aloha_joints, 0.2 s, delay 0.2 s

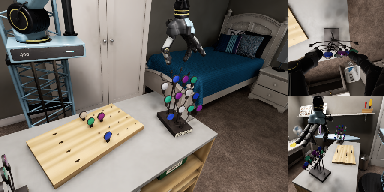R joints -47 34 -4 87 9 54 -43, 594 540 345, 2 12 -99, 15 98 12, 66, tips 0 -46 176, 30 124 157, 0 43 178, -30 124 157. Torso joints 653. Base. Camera 1136 -12 573, -70 50 -51, 53 84 9
[-0.813, 0.597, -0.073, 1.520, 0.149, 0.935, -0.752, 0.43, 0.000, -0.046, 0.176, 0.030, 0.124, 0.157, 0.000, 0.043, 0.178, -0.030, 0.124, 0.157, 0.653, 0.000, 0.000, 0.000]

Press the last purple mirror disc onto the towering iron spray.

[-0.833, 0.501, -0.154, 1.713, 0.160, 0.861, -0.657, 0.20, 0.000, -0.027, 0.176, 0.030, 0.125, 0.157, 0.000, 0.025, 0.178, -0.030, 0.125, 0.157, 0.653, 0.000, 0.000, 0.000]
